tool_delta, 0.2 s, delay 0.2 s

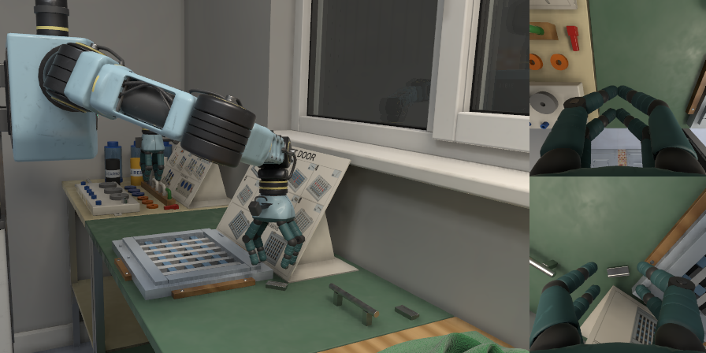R 28 353 997, 3 99 -13, -88 8 46, 52, tips 18 -34 131, 19 34 131, -19 34 131, -19 -34 131. L -341 286 1524, 0 100 0, 46 0 -89, 0, tips 19 6 130, 19 -7 130, -19 -9 130, -19 4 130. Base. Camera 421, 0 18 98, 100 -3 0

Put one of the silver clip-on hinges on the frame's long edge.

R508493508494514481499t500500500i500500500m500500500r500500500 L500500500t500499499i500504499m500503499r500496498 B500500500
